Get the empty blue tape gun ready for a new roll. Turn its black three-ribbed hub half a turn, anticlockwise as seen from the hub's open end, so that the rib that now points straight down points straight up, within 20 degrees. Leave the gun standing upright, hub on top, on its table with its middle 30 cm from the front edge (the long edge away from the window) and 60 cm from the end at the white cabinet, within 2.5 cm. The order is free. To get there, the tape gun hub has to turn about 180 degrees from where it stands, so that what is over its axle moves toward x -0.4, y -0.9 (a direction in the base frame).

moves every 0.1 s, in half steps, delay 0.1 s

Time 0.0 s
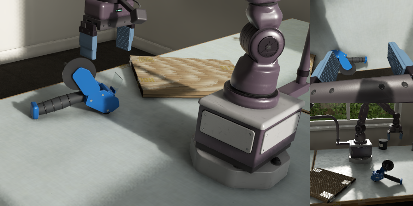C524 R483586497500600500435500424094e548501507

hold
R493502516500510500500
R483504538500526500500
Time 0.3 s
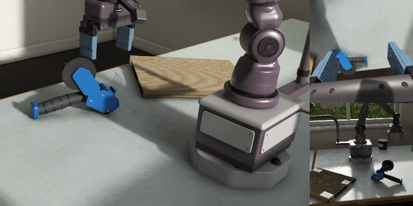C524 R483586497500600500434500425094e548501507

R478504552500534500500
R478504554500536500500
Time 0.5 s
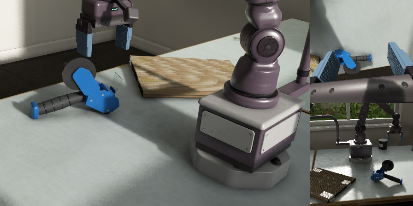C524 R480586502500600500426500433094e547502507

R478506554500538500500
R478508552500538500500
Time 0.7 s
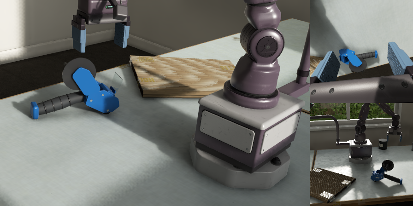C524 R478587508500600500417500444094e545502508

R480508549500536500500
R479508547500536500500
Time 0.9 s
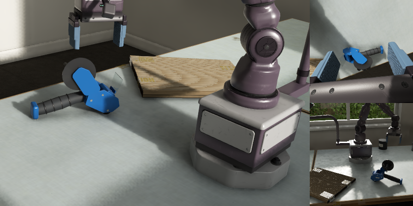C524 R476588514500600500410500457094e542503509

R481508545500536500500
R481510547502538502500
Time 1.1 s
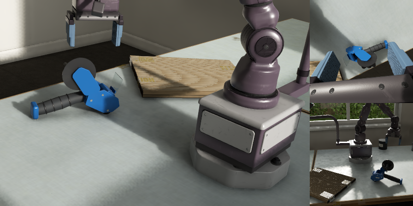C524 R473588519500600500405500470094e539504510

R483512544502538502500
R482510543500536500500
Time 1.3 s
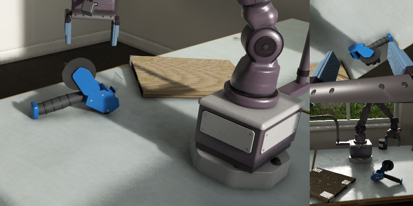C524 R471590524500600500401500485094e537505511

R482510541500536500500
R484512540500536500500
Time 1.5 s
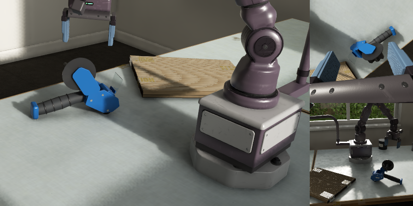C524 R469591529500600500400500499094e534507512

R483514538500536500500
R483514538500536500500
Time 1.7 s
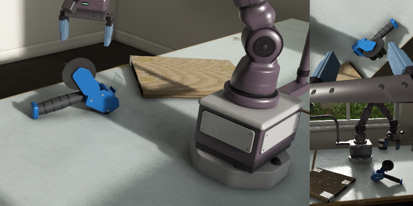C524 R467592534500600500401500513094e531508513

R485514534500536500500
R487514533500536502500
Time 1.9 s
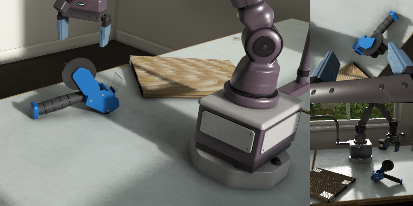C524 R465594538500600500404501527094e528510514

R487514533500536502500
R487516533500538500500
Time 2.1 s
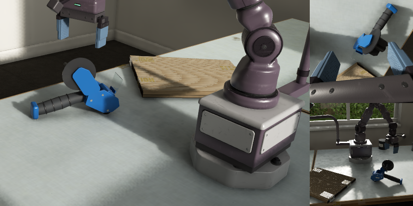C524 R464595541500600500408500540094e526511515

R488518529500538500500
R487518527500536500500
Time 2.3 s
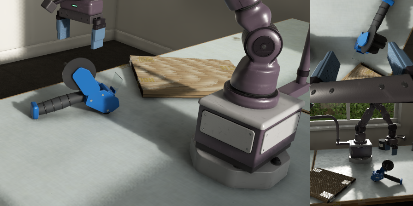C524 R462597545500600500415500553094e523513516

R487518527500536500500
R489518527500536500500
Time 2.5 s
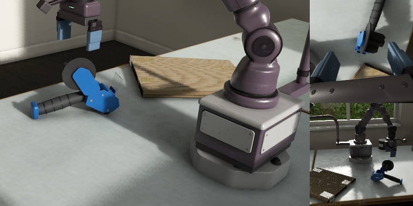C524 R461599548500600499424500565094e520516516

R491518526502536500500
R491520524502536500500
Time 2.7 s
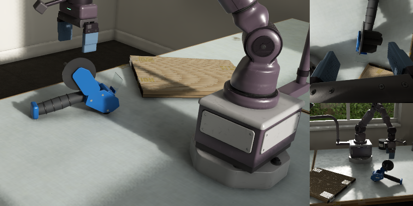C524 R460601551500600500434500575094e518518517

R490520522500536502500
R490522520500536502500
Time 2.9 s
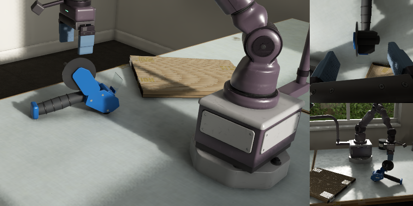C524 R459604554500600500445500583094e516520518

R493516514500526500500
R497506507500512500500
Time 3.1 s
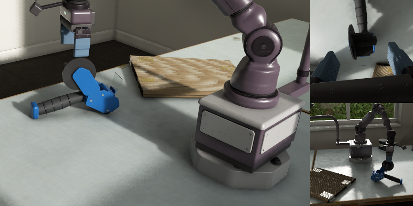C524 R458606556500600500456500590094e514522519

hold
hold
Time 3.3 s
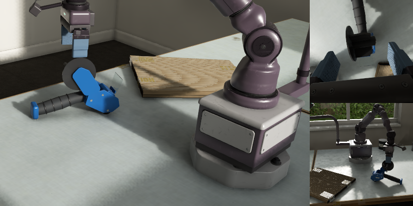C524 R458606556500600500459500591094e513523519

R502504500
R509520502
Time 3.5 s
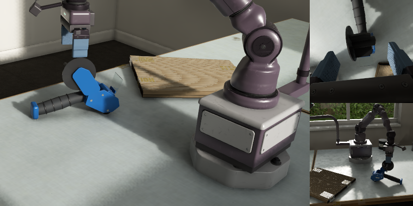C524 R458606556500600500459500591094e513523519

R513538505
R509548504
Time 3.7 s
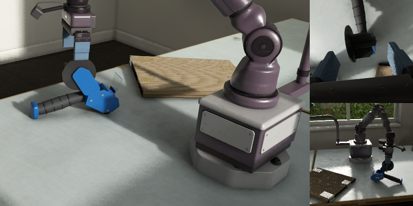C524 R459609557500600500459500591094e513523519

R505548503
R503544504
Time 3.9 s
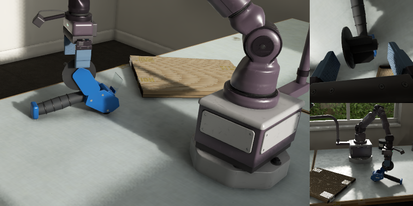C524 R460615557500600500459500591094e511525520

R500536502
R500528498
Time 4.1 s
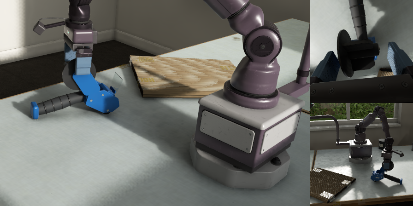C524 R460620557500600500459500591094e510527521

R500518498
R500510500
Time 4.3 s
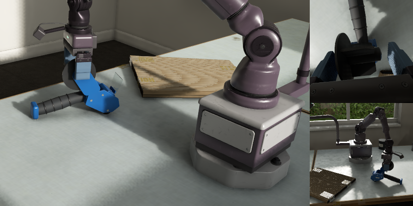C524 R460622557500600500459500591094e509528521

hold
hold
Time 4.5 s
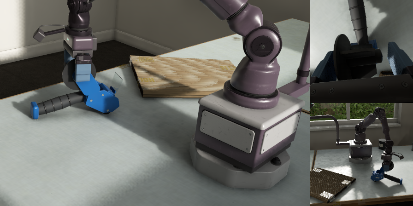C524 R460623557500600500459500591094e508529521

R500498500500500500460
R500500500500500500460
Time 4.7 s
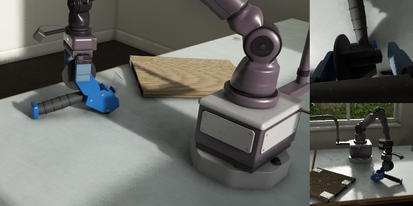C524 R460623557500600500459500591093e508529521

R500500500500500500460
R500500500500500500460
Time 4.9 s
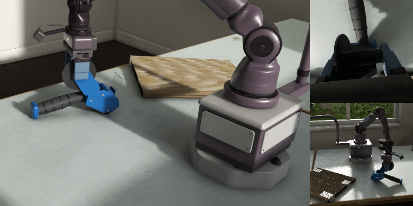C524 R460623557500600500459500591068e508529521

R500500500500500500490
R500500500500500500490
R500500500500500500490
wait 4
R505484495500506500500
R512468489500514500500
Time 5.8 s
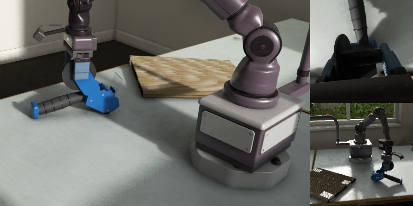C524 R460623557500600500459500591069e508529521

R518464480500524500500
R523468473500532500500
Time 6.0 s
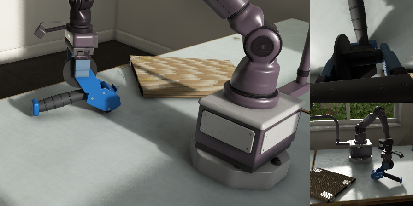C524 R461620556500600500464500593069e510527520

R524476470500536500500
R526486470500536500500
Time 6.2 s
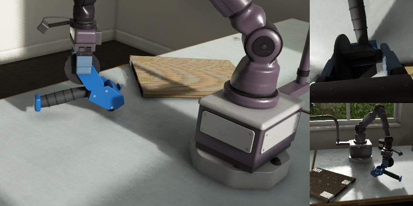C524 R464617553500600500475500597069e512523517

R526492470500536498500
R526494470500536498500
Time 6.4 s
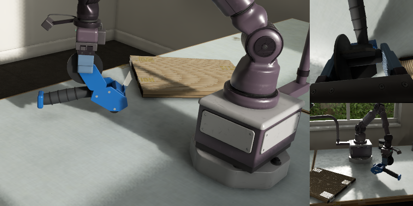C524 R467615550499600500489500599069e514521513

R526498470500534500500
R526504470500534500500
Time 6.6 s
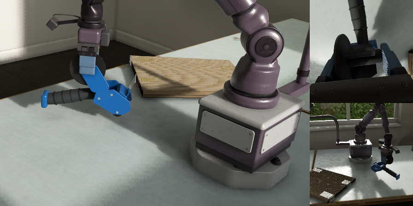C524 R470614546500600500504500600069e516519511

R526508470500536500500
R524514470500534498500
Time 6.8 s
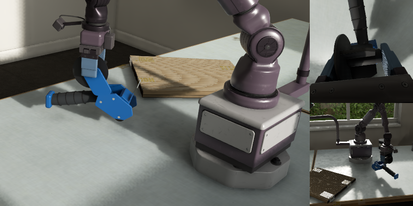C524 R473615543500600500517500599069e518517508

R520522477500526498500
R513526485500518500500
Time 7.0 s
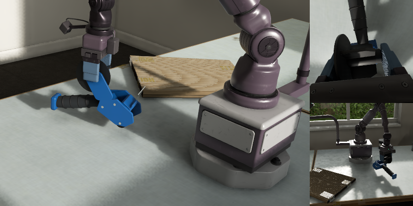C524 R475617540500600500530500595069e519517506

R507516492
R502504498
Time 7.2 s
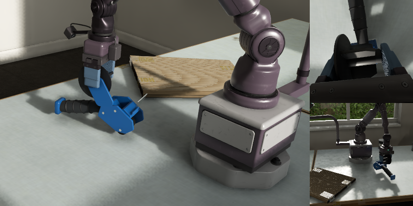C524 R477620538500600500537500593069e518517505

hold
R500498500
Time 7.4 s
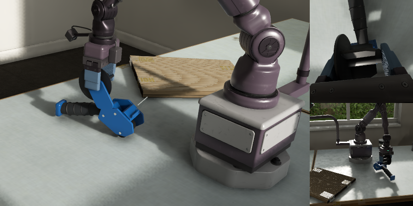C524 R477621538500600500538500593069e518518504

R500500500
R500504500
R500508500498502500500
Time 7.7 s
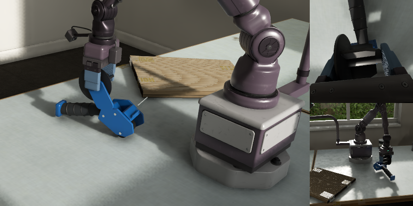C524 R477621538500600500538500593069e517518505

R500508500
R500504500500500500500
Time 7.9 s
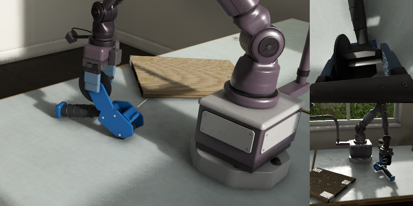C524 R477622538500600500539500592069e517518505

R500502500
R500502500500500500525
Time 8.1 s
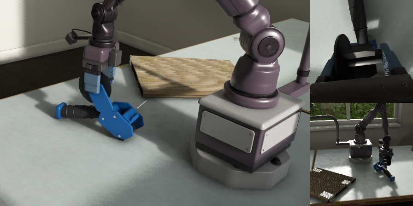C524 R477623538500600500538500592069e516519505

hold
hold
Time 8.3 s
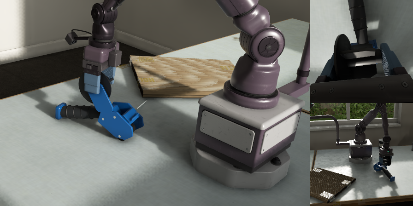C524 R477623538500600500538500592078e516519505

hold
hold
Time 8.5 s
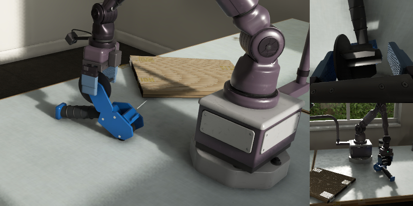C524 R477623538500600500539500592094e516519505

hold
R500488500498500500500
R500474502492500502500
R500472502481500508500
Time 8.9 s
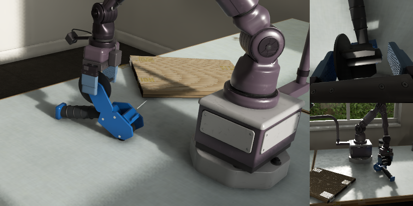C524 R477622538500600499538501592094e517518505

R502474500472500512500
R502476500466500513500
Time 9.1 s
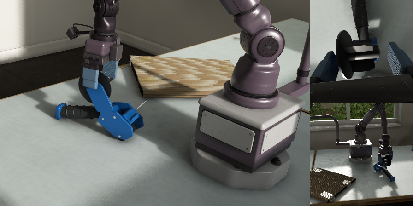C524 R477619538497600493538508592094e519516508

R500480502466500515500
R501484504466500515500
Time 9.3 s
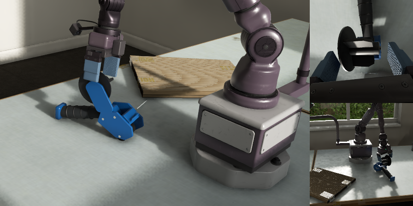C524 R478616538492598480538522590094e521514514

R503488505466500513500
R502492508466500513500
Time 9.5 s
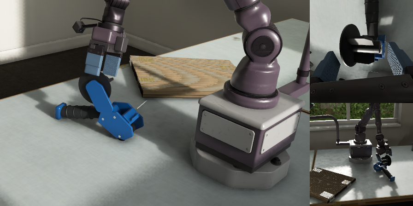C524 R478614538486594468536535586094e523514519

R502494508466500513500
R504498509468500515500
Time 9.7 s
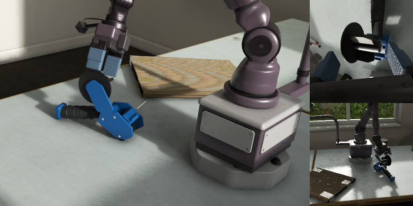C524 R478613539482588456534548581094e523515524

R504500511468500515500
R504504511466500515500
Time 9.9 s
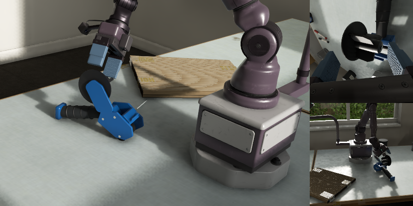C524 R478613540477580445531560574094e522517530

R504506511466500513500
R506508511468500513500
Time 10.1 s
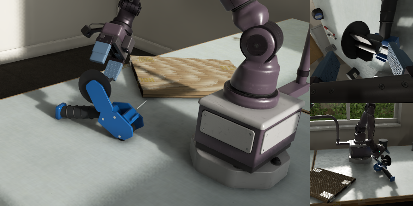C524 R479613541473571435527570566094e521520535

R506512511468500515495
R504514511466500515500
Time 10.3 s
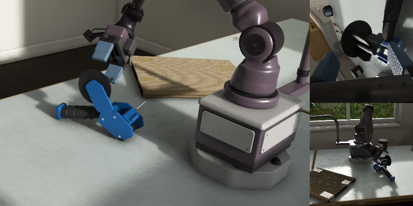C524 R479614543470561427523579556094e520524541

R505514513466500513486
R507514513466500513500
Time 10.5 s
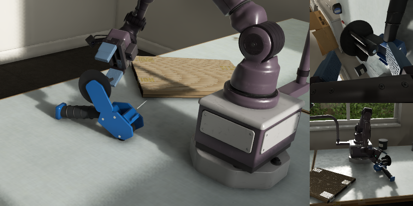C524 R480615544466549419518587545089e519530547

R504514511468500513486
R504516511468500513500
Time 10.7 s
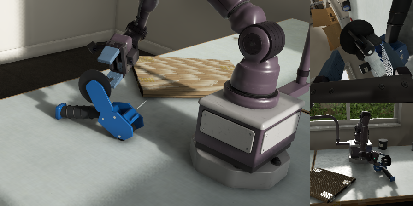C524 R481617545464536414514593533074e519536553

R504514511466500515486
R504512509466500515500
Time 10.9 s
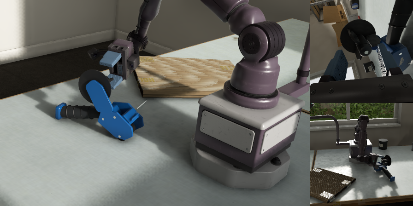C524 R481619547463523410509597521060e519542558

R504510507470500512500
R503506505481500508500
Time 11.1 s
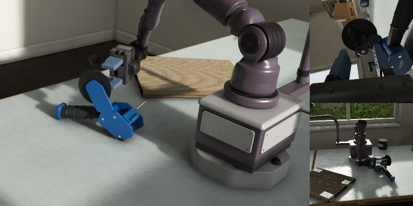C524 R481620548462509408503600508046e520550563

hold
hold
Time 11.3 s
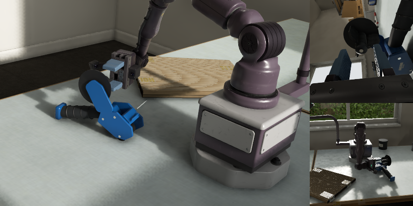C524 R482621548462500407500600500046e520554565

hold
R493500487
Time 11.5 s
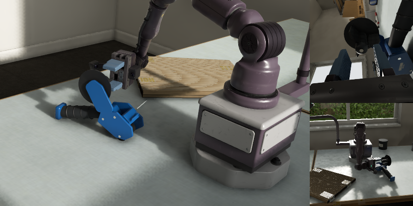C524 R482621548462500408499600500046e520554565

R488500474
R490500473
